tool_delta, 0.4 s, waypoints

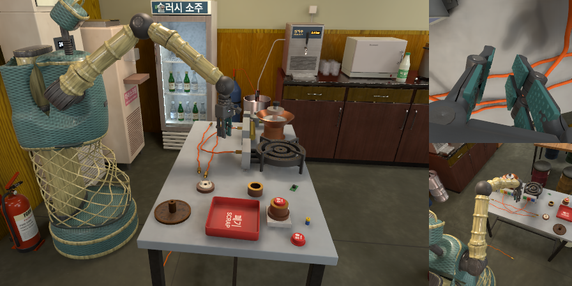R 48 555 1299, 0 100 0, -69 0 -72, 27. Camera 1448, 0 43 90, 100 0 0

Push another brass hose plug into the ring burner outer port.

R545594500500500550498
